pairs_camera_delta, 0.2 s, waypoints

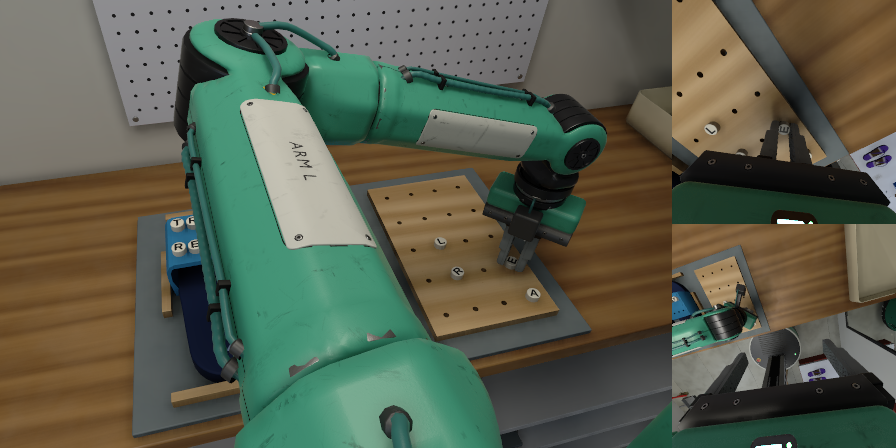R 416 -207 472, -3 72 69, 99 -9 13, 110. L 251 49 724, -3 73 69, 85 38 -36, 15. Camera 565, 3 -72 -69

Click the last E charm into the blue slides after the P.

R: position x=+0 y=+0 z=+0 rotation rx=+0.1 ry=+0.0 rz=+0.0 | L: position x=+0 y=-4 z=-4 rotation rx=+0.0 ry=+0.0 rz=-0.1 grip=-15
